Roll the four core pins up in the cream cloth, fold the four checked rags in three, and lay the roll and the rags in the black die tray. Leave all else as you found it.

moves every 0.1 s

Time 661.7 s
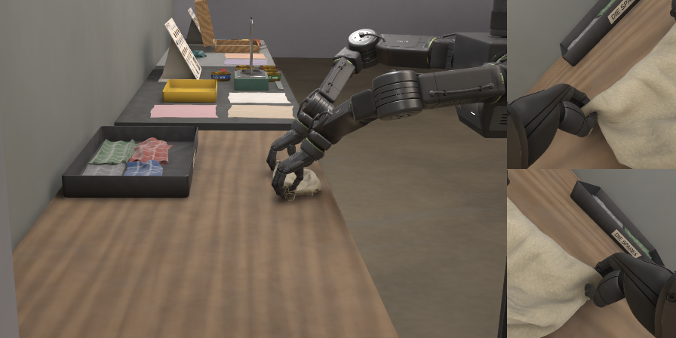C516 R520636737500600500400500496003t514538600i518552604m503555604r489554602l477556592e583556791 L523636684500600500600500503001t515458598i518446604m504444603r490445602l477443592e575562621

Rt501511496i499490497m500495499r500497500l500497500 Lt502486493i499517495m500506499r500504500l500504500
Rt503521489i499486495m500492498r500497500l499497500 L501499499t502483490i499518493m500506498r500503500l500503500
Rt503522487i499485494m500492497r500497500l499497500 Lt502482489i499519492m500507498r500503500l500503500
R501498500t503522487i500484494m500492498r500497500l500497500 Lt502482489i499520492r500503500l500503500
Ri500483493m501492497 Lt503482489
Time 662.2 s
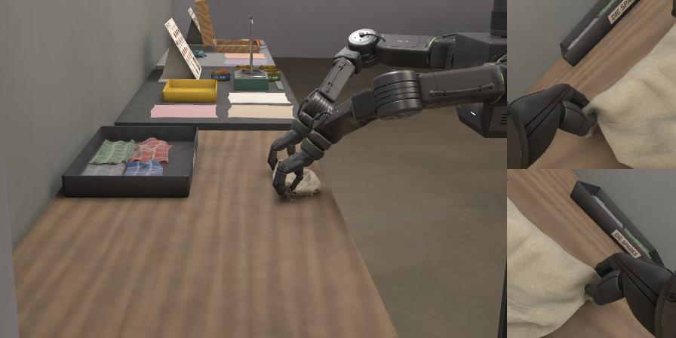C516 R520636737500600500400500496000t514541600i518552604m503551604r489550602l477552592e583555791 L523636684500600500600500503000t513458599i515446605m503448604r490449602l477448592e575562621

Rt504522486i499482493m501492497r500498500l500498500 Lt503481489i501521492m500506498r500502500
Ri498481493m501492497r500498500l500498500 Ll500501500
Ll500501500
Rt504522487i500480492r500498500l500498500 Lt503481488i500522491m501507497r500501500
Rt503523486m500491497 Lt503480488l500501500
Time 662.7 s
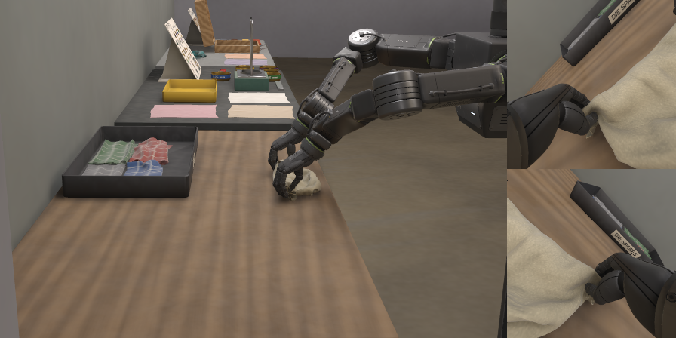C516 R520636737500600500400500496000t513541600i514553605m503550604r489547602l477549592e583555791 L523636684500600500600500503000t514457599i516445605m503448604r490451602l477449592e575561621

Ri500479491m500491496 Li500523491r500501500
Rr500499500l500499500
Rr500499500 Lt503480487r500501500l500501500
Rt501522485m501493497r500498500l500498500 Li501524491
Ri493480491 Lm500507498
